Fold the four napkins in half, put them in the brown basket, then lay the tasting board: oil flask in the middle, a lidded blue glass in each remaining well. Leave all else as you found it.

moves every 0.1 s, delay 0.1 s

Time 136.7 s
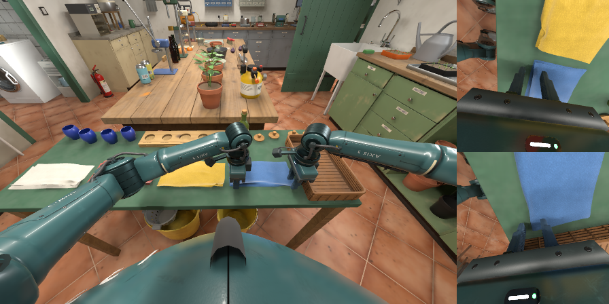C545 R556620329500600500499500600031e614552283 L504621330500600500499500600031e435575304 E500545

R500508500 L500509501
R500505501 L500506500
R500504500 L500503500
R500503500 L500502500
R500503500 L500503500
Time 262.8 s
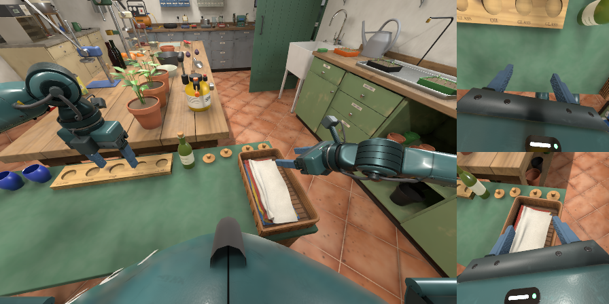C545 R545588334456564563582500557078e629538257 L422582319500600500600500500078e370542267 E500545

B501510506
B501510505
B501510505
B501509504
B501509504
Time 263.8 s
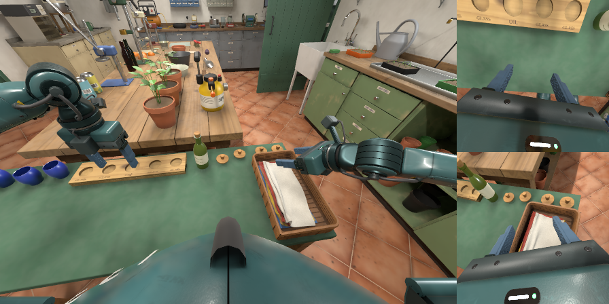C545 R545588334456564563582500557078e629538257 L422581319500600500600500500078e370542267 E500545

B500504502
B500504502
hold
B501502501
hold
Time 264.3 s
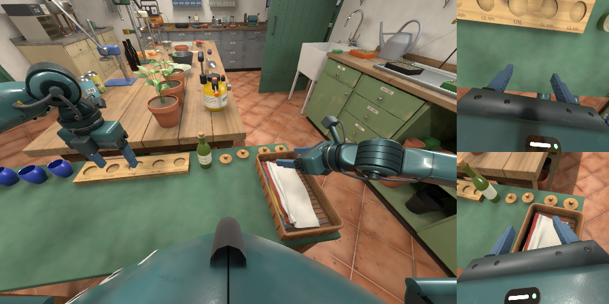C545 R545588334456564563582500557078e629538257 L422581319500600500600500500078e370542267 E500545

hold
hold
hold
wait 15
B500502501
B499506503
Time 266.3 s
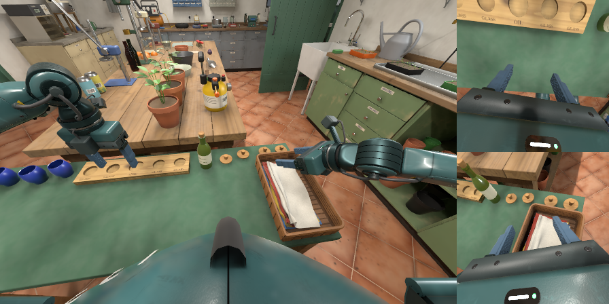C545 R545588334456564563582500557078e629538257 L422581319500600500600500500078e369542267 E500545

B497512505
B496518507
B495523509
B494527510
B493530512
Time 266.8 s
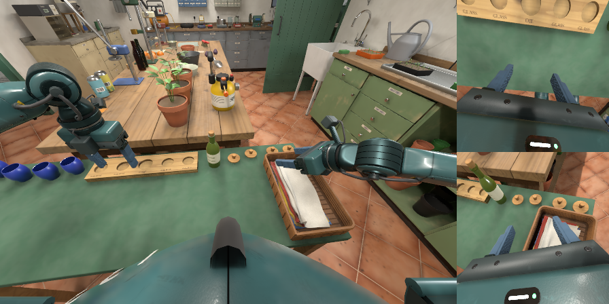C545 R545588334456564563582500557078e627538257 L422581319500600500600500500078e368542266 E500545

B492532513
B491534514
B492535514
B492535514
B492534514
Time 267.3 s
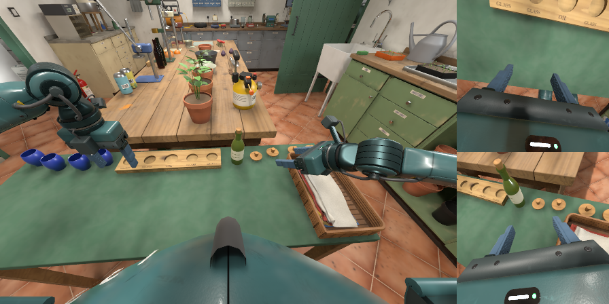C545 R545588334456564563582500557078e627538258 L422581319500600500600500500078e368542266 E500545

B492532513
B493528511
B495524510
B496520508
B497515506
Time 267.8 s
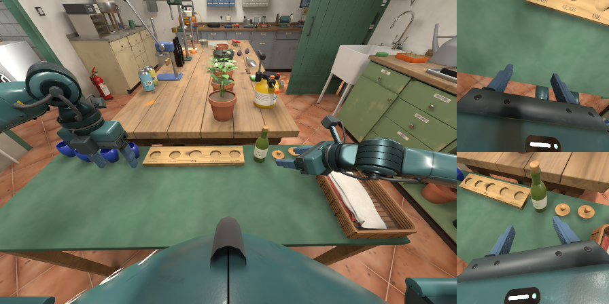C545 R545588334456564563582500557078e628538257 L422581319500600500600500500078e369542267 E500545

B498510504
hold
hold
hold
hold
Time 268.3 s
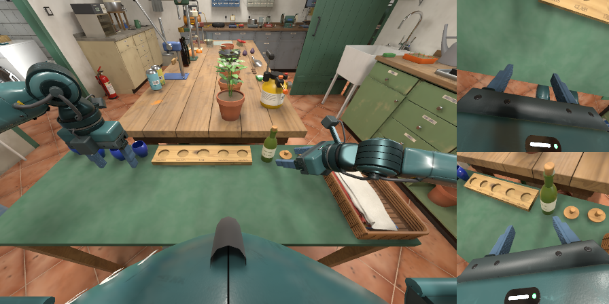C545 R545588334456564563582500557078e629538257 L422581319500600500600500500078e370542267 E500545

hold
R500501502
R501503505
R501505509
R501507512
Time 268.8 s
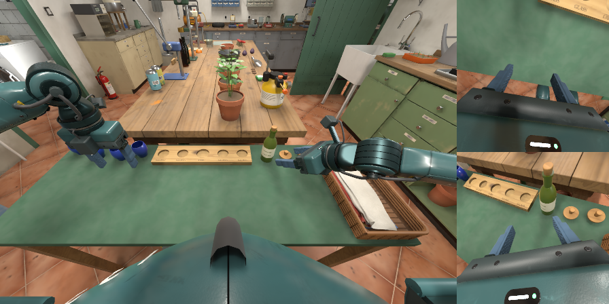C545 R545589336456564563582500557078e629538259 L422581319500600500600500500078e370542267 E500545

R501509515
R501510518
R501510519
R501511519
R501511519
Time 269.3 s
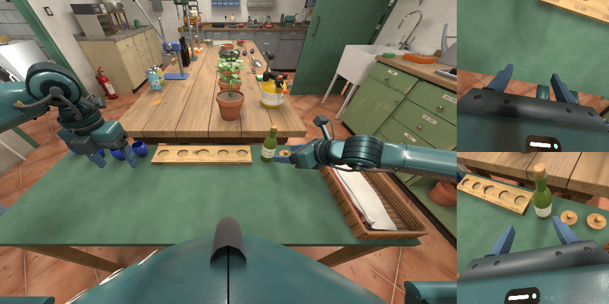C545 R546594345456565563582500557078e626539266 L422581319500600500600500500078e370542267 E500545

R500510519
R500510518
R500510518e493500514
R499510517e492500514
R497510517e491502515
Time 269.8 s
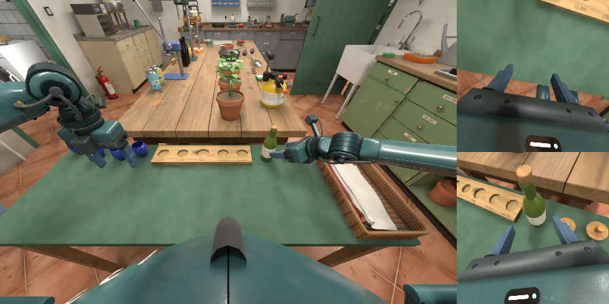C545 R546600355456564563582500557078e622540274 L422581319500600500600500500078e370542267 E500545

R494511517e490503516
R491510516
R489509515
R488509515
R488508513
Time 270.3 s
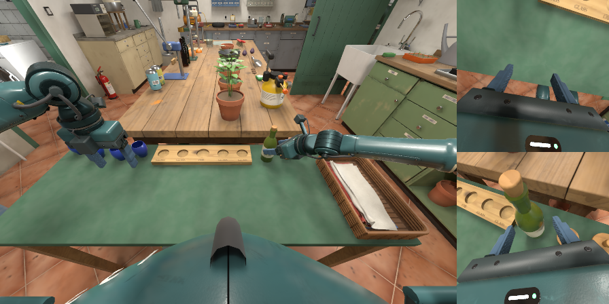C545 R541605364456564563582500557078e616543283 L422581319500600500600500500078e370542267 E500545

R489506510
R492504507
R495502505
R498501502
hold
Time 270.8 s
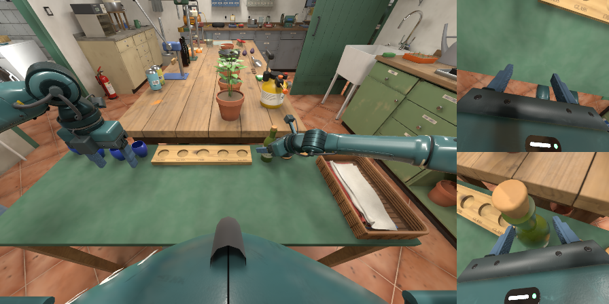C545 R537608369456564563582500557078e612545287 L422581319500600500600500500078e370542267 E500545

hold
hold
R500500500500499500493
hold
hold
R500500500500500500493
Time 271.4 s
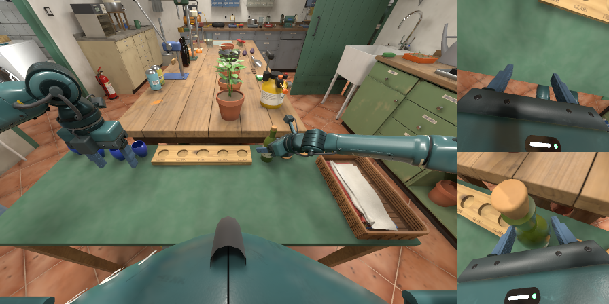C545 R537608369456564562582500558071e612545287 L422581319500600500600500500078e370542267 E500545

hold
R500500500500500500493
hold
R500500500500500500493
hold
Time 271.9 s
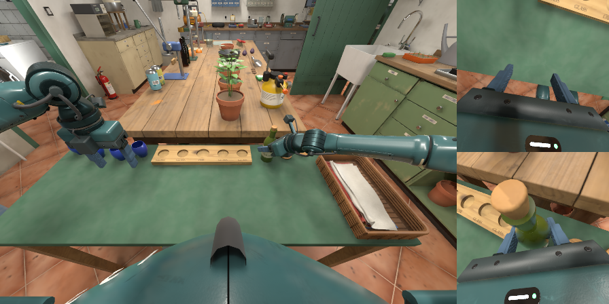C545 R537608369456564563582500558053e612544287 L422581319500600500600500500078e370542267 E500545

R499500500500500500493
hold
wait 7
R500499500
R500498500
R500495500
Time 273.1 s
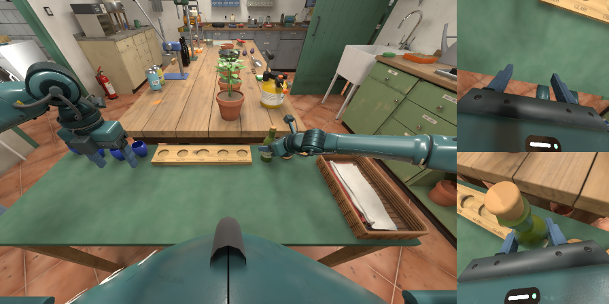C545 R536608368456565562582500558052e612544287 L422581319500600500600500500078e370542267 E500545

R500491500
R500488500
R500487500
R499487500
R498487500500501500500e500491501
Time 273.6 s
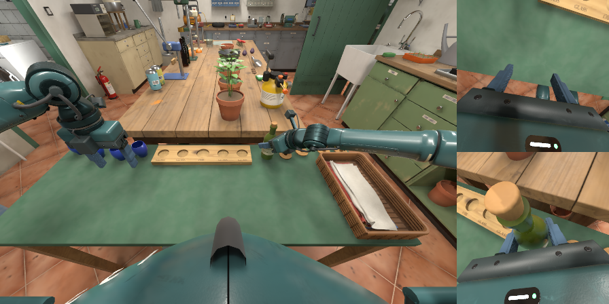C545 R536602368456564562582500558052e613541287 L422581319500600500600500500078e370542267 E500545

R498488500
R496490500
R492491501
R486492501
R480492501501500500500
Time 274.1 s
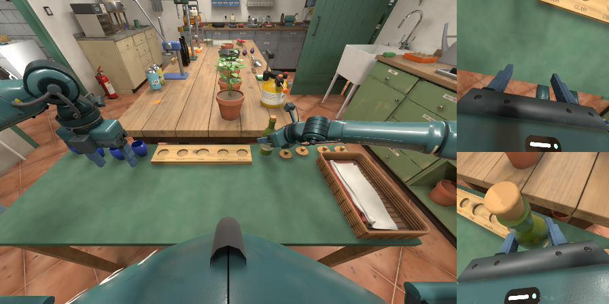C545 R532596369456564563582500557052e611538288 L422581319500600500600500500078e370542267 E500545

R476494501
R472494501
R470495501e481501516
R470496501e479499517
R471497501
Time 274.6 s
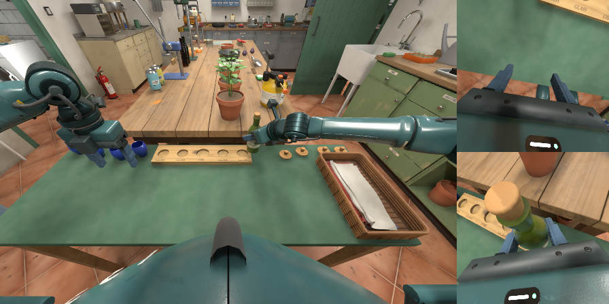C545 R517595370456564563582500557052e602540296 L422581319500600500600500500078e370542267 E500545

R472498501
R472498501
R471500501
R469499501e476502513
R467500501e474500513
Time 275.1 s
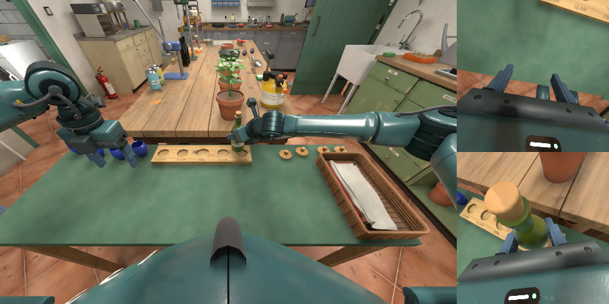C545 R501594370456564563582500557052e590542304 L422581319500600500600500500078e370542267 E500545

R466500501
R467500500
R468499500
R469500501
R471501501e473500507
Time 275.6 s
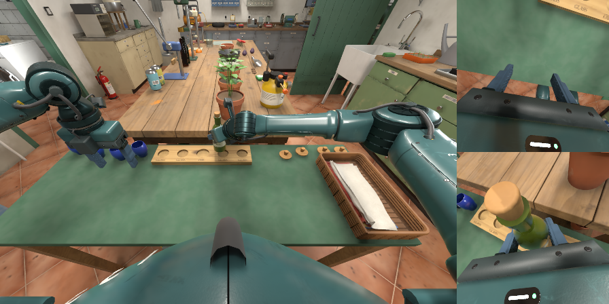C545 R483595371457564563582500557052e575545310 L422581319500600500600500500078e370542267 E500545

R473501500
R476500500
R481502500
R486502500
R489503500
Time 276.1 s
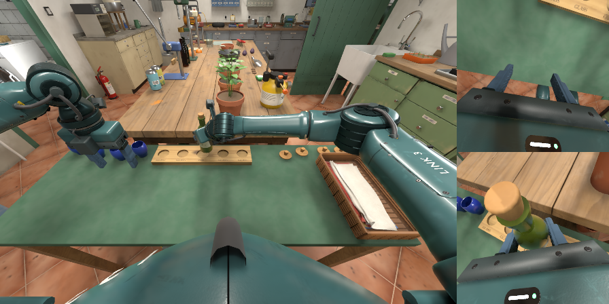C545 R470597372457564563582500557052e563546312 L422582319500600500600500500078e370542267 E500545

R491504500
R493506499
R496507499
R497506500
R498505500
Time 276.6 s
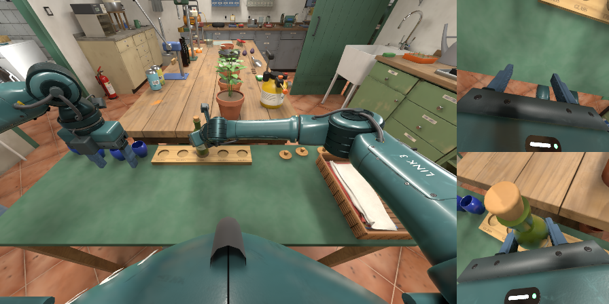C545 R467600372457564563582500557052e560549312 L422582319500600500600500500078e370542267 E500545

R498503499
R499502499
hold
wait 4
R501498500
hold
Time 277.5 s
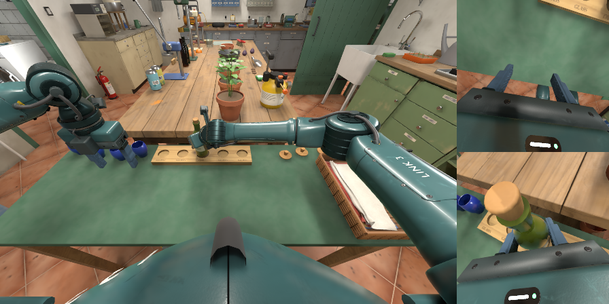C545 R467601372456564563582500557052e559550311 L422582319500600500600500500078e370542267 E500545

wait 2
R500500500
R501500500
R502501500
R501502500
R500503500
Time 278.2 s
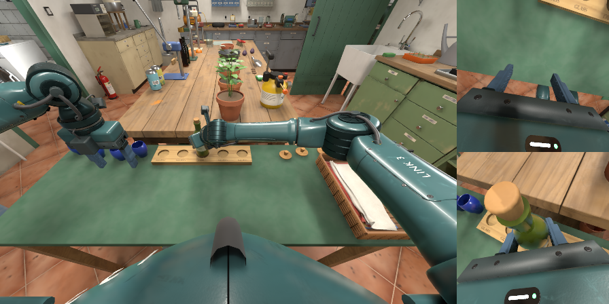C545 R467602372456564563582500557052e560550311 L422582319500600500600500500078e370542267 E500545

R500503500
R500503499
R500503499
R500503500
R501503500
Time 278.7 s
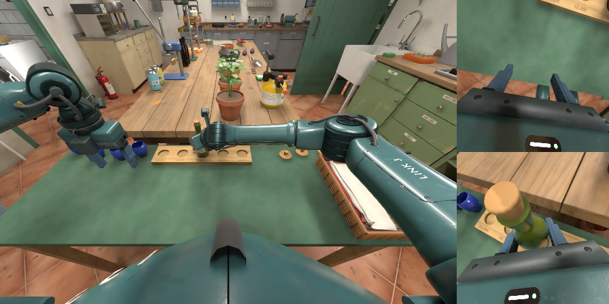C545 R467604372456564563582500557052e559551311 L422582319500600500600500500078e370542267 E500545

R501503500
R500503500
R500503500
R500503499
R500499500
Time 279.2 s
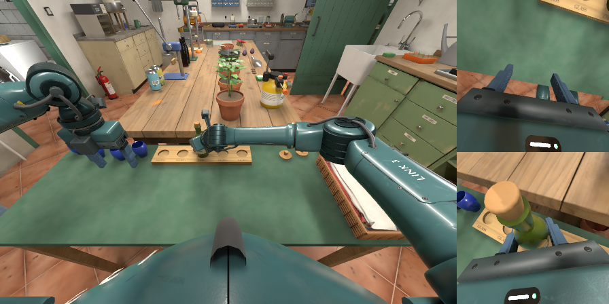C545 R467605372456564563582500557052e559553311 L422582319500600500600500500078e370542267 E500545

hold
R500499500
hold
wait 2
R500499500500500500526
R501500500
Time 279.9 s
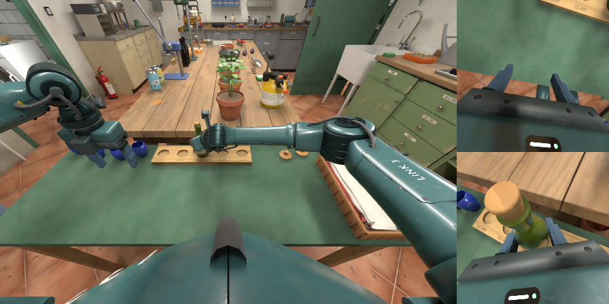C545 R467605372456564563582500557054e559552311 L422582319500600500600500500078e370542267 E500545

hold
hold
hold
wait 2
R500500499
R500499497
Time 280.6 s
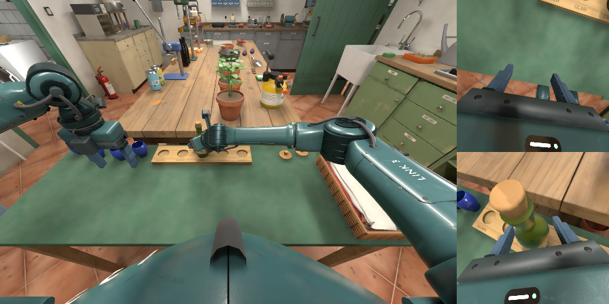C545 R467605372456564563582500557078e559552311 L422582319500600500600500500078e370542267 E500545

R501498494
R503497491
R504496487
R506496485
R508495482
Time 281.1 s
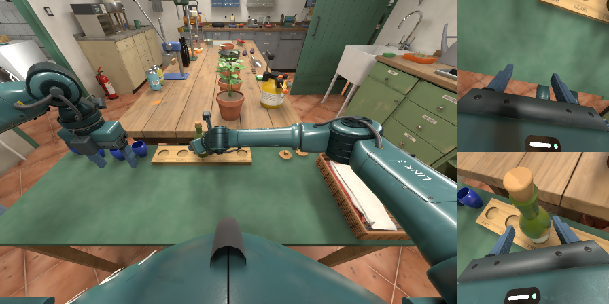C545 R469604366456564563582500557078e564552311 L422582319500600500600500500078e370542267 E500545

R510494481
R513494481
R515494483e520495497
R517494487e519493497
R519495491499501500497e517492497
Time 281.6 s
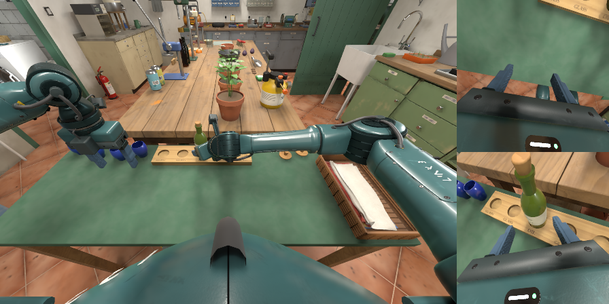C545 R477600357456564563582500557078e573551309 L422582319500600500600500500078e370542267 E500545

R522495494498503500500e518494496
R525494496498505499495
R529494497498506498500
R533494498498506499500
R536495498497506499500
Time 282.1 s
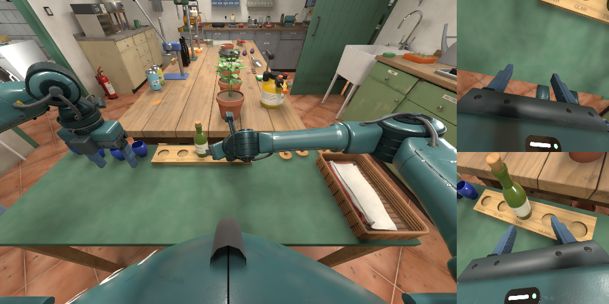C545 R492597354463567565587500549071e585547306 L422581319500600500600500500078e370542267 E500545

R538495498497506499495e527490488
R540495499498506499500e528489486 L500500501
R542495499498506498497e528491484 L499500502500501500500
R542496499498506498500e528493482 L498500505501502500500
R541496499498506499497e528493480 L496500508502503499500
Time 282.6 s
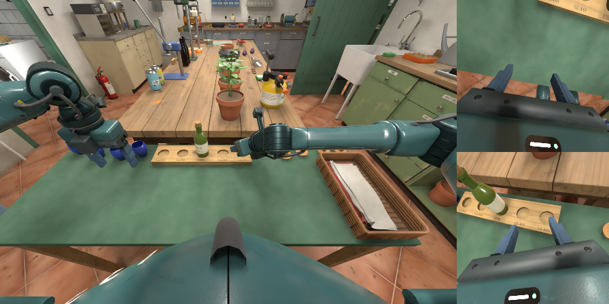C545 R514594353472570565592500539063e601543297 L421581320500600501600500499078e370542267 E500545

R542498499497506499500e528494478 L495501511502505499500
R540499500497506499500e524494479 L494500514503506499500
R539499501498506499500 L493501516503507499500
R539500501497506499496 L492501518503508499500
R539501502497506499500 L492502519504508498500
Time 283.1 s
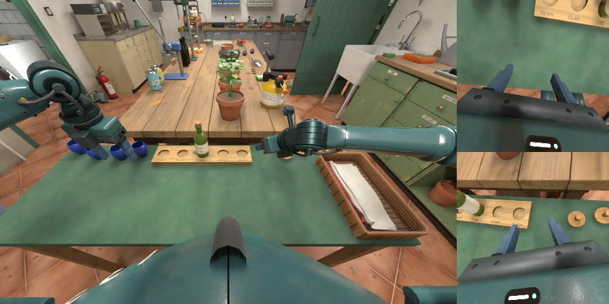C545 R536594353480574564596501528056e614541285 L418582328503600505599498487078e370543268 E500545

R540502505497507499497 L491502520505509498500
R541502506497507500500 L491503521505510498500
R542501507498507500500e514496480 L492504521504510498500
R542502508498507499500e512495482 L492504520504509498500
R542502509497507499495e510497484 L492504519505509498500
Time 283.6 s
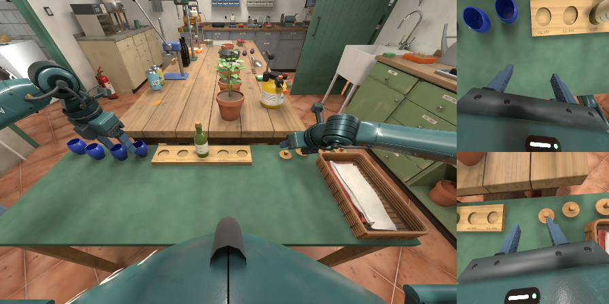C545 R559594356489577563599501515053e622539274 L413584339508599512595496469078e371544269 E500545

R542502510497507500500e509499486 L492505519505510498500
R543502511497507500500e506500488 L493505519505510499500
R542503511497507499500e505499490 L493506518505509499500
R541503512497506499496e504499493 L493506517504509498500
R540503512497506500500e503500495 L494506517504510498500
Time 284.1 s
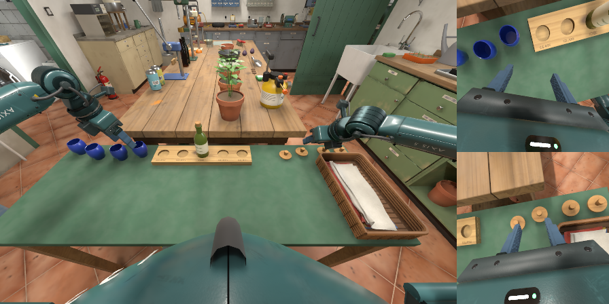C545 R582596362497581559600501503044e625539268 L409587349515597518587496451078e372545271 E500545

R539504511498507500497e502500497 L494506517505510498500
R538504511498507499500e500500500 L495507516505509498500
R537503511497507499500e498500502 L495507516505509498500
R534504511497507500500e498500504 L495507516504510498500
R532504510498507500496 L495507515504510498500
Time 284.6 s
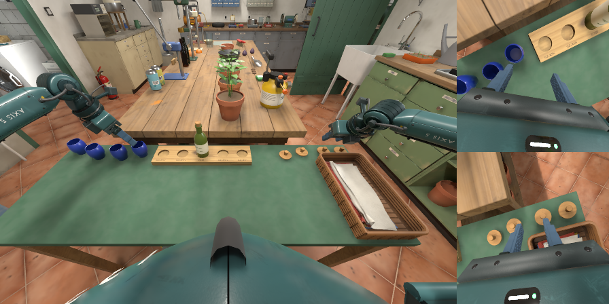C545 R603598368504584555599501490041e625539268 L406591358522595522576497435078e374547274 E500545

R530505509498507499500 L496508514505509498500
R528505507497507499500 L496508513505509498500
R525505507497506500500 L496509513504508498500
R522506506498504500500 L496510513502506499500
R519508505499503500500 L497512511501505499500
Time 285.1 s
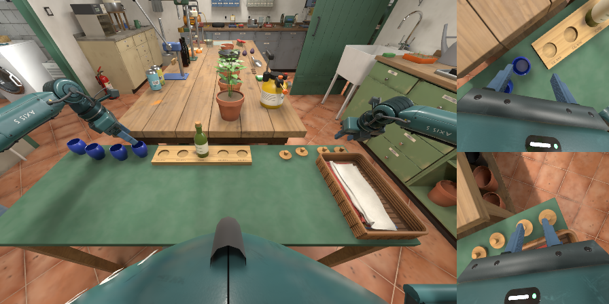C545 R619601372511586550598500478037e623540272 L404596366530592524564500423078e377550278 E500545

R517511504500503500500 L498513510502505499500
R513512504500502500500 L498513509502504499500
R511512503499502500500 L498512507501503499500
R509510502 L498510506501503499500
R507508502500501500500 L499508505501502499500
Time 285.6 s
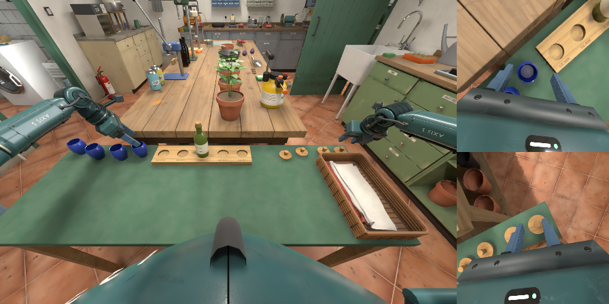C545 R625607374512587548597500475037e622542274 L403602370533591524558500419078e380553282 E500545

R505506501 L499506503500501499500
R503504501500501499500 L499504502500501499500
R501502501 L500502502
R500501500500500500500
L500500500
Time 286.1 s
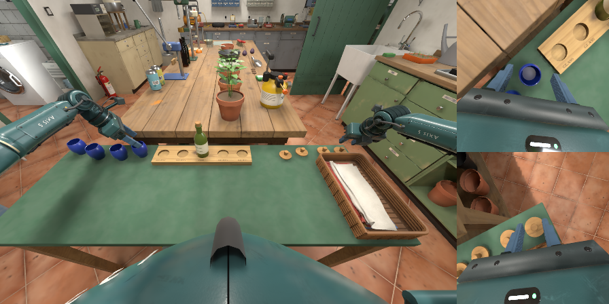C545 R626609374513587548597500474037e621543275 L403604371535591524557499418078e381554283 E500545

hold
hold
R500501500 L500501500
R500503500 L500504500
R500505500 L499508500
R500507500 L499511500
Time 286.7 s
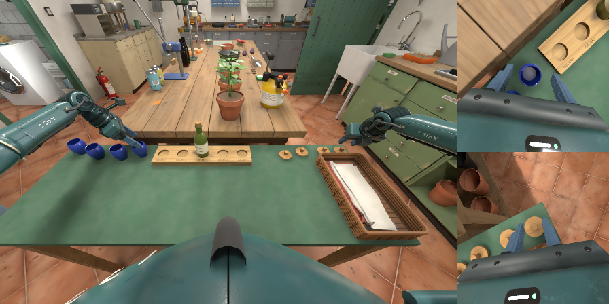C545 R626610374513587548597500474037e621543275 L402606371535591524557500418078e381555283 E500545

R500509500 L500513500
R499510500 L500514500
R499509500 L499514500
R499509500 L499514499
R499510500 L500514499500500501500
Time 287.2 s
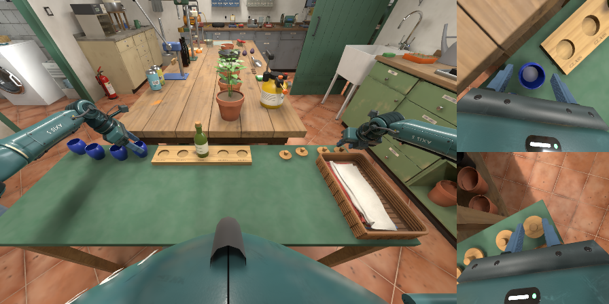C545 R626615374513587548597500474037e620545276 L402614371535591524557499418078e382558283 E500545

R499509500 L500513500
R500507500 L500511500
R500506500 L499508500
L500504500
R500501500 L500502500
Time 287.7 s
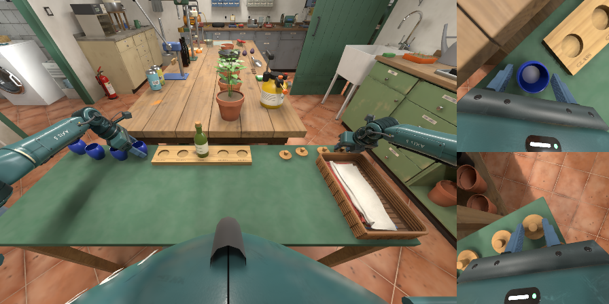C545 R626619374513587548597500474037e620547277 L402619371534591524557500418078e383559283 E500545

hold
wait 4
R499500500
hold
hold
R500500500500500500497 L500500500501500500497
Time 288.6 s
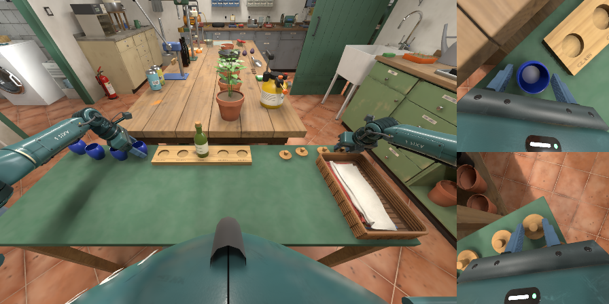C545 R626619375513587548597500474037e620547277 L402619371534591524557500418078e383560283 E500545

R500500500500500500497
R500500500500500500497 L500500500500500500497
hold
R500500500500500500497 L500500500500500500497
hold
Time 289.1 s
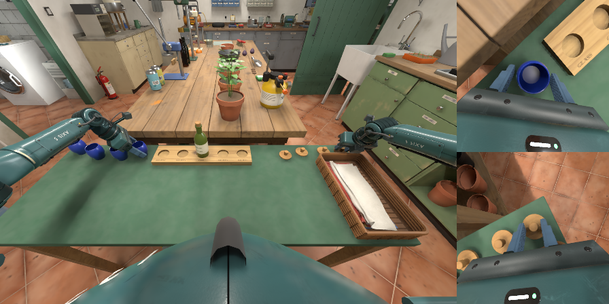C545 R626619375513587548597500474028e620547277 L402619371534591525557501418069e383560283 E500545

R500500500500500500497 L500500500500500500497
hold
R500500500500500500497 L500500500500500500497
hold
R500500500500500500497 L500500500500500500497
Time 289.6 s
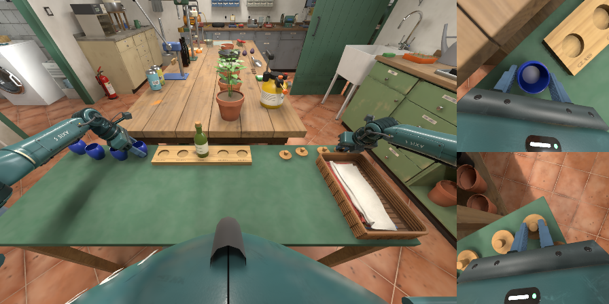C545 R626619375513587548597500474022e620547277 L402619371534591525557501418063e383560283 E500545

hold
R500500500500500500497 L500500500500500500497
hold
R500500500500500500497 L500500500500500500497
hold
R500500500500500500497 L500500500500500500497
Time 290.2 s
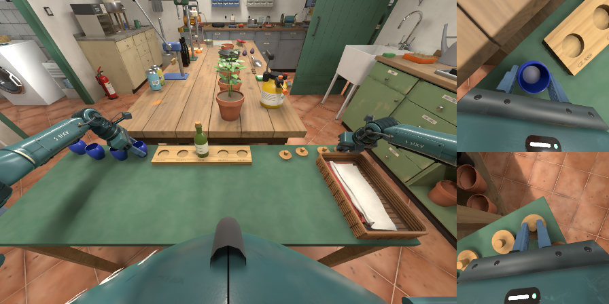C545 R626619375513587548597500474017e620547277 L402619371534591525557501418057e383560283 E500545

R500500500500500500497 L500500500500500500497
R500500500500500500497 L500500500500500500497
R500500500500500500497 L500500500500500500497
R500500500500500500497 L500500500500500500497
R500500500500500500497 L500500500500500500497
R500500500500500500497 L500500500500500500497
R500500500500500500497 L500500500500500500497
R500500500500500500497 L500500500500500500497
R500500500500500500497 L500500500500500500497
R500500500500500500497 L500499500500500500497
R500499500500500500497 L500497500500500500497
R500497500500500500497 L500493500500500500497
R500494500500500500497 L500488500500500500497
R500492500500500500497 L500486500500500500497
R501491500500500500497e501493500 L500485500500501500497
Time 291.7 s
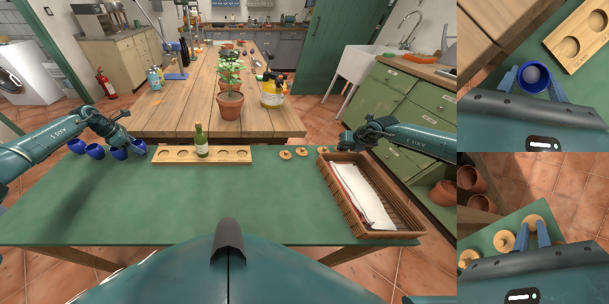C545 R626616375513587548597500474017e620546276 L402614371534591525557501418057e382558283 E500545

R501490500500500500497 L501486498
R500488500 L504487495500500500497
R499488500500499500497 L508490489
R498488500500498500497 L513491482
R495487500500496500500 L519492476
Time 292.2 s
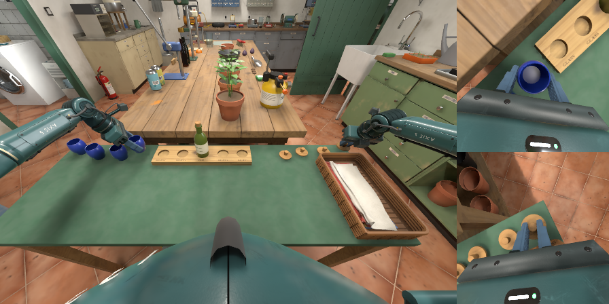C545 R625610374512587549597500475017e621543275 L405608366534591525557501418057e378555278 E500545

R491486499500495500500 L524492471
R488487497500495500500 L527494471
R485487497500494500500 L527496474
R483488498500494500500 L528497478
R482490498499494500500 L528498482
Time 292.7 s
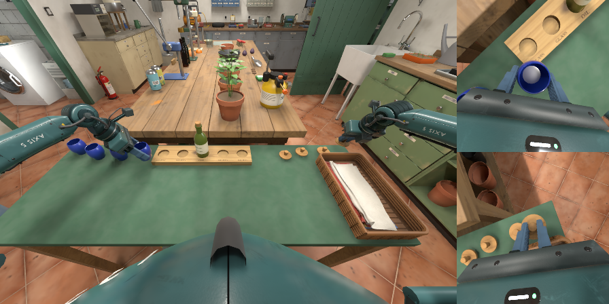C545 R618603373507586550599500486017e623540273 L420605352534591525557501418057e372553269 E500545

R482492497499494500500 L530499484
R483493497500494501500 L531499485
R484495498500494501500 L532498486e502498505
R482496498500493500497 L533498486
R481496498500493500497 L534498487
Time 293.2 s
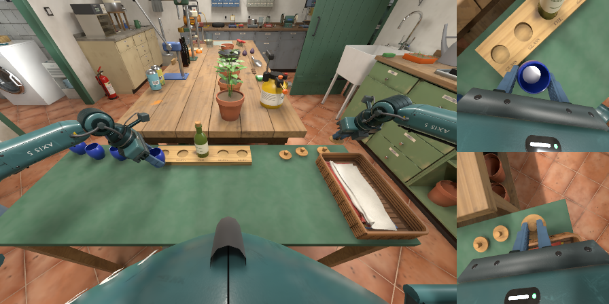C545 R609599372501587550600500498017e623539272 L437604344534591525557501418057e373553271 E500545

R481495497500493500500 L535499488
R481496498500493500500 L535499490
R481497498500493500500 L535499491
R480498498500493501500 L535500493
R480498498500494501497 L534500495
